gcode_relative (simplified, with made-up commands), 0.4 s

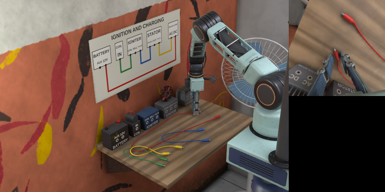R 556 -268 22, 0 0 -100, -73 68 0, 26. Base. Camera -481 1093 986, 63 -62 -46, -72 -70 -5

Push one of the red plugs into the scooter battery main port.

G91 G1 X0.1 Y0.0 Z2.9 A-0.1 B0.0 C0.6 S14.0
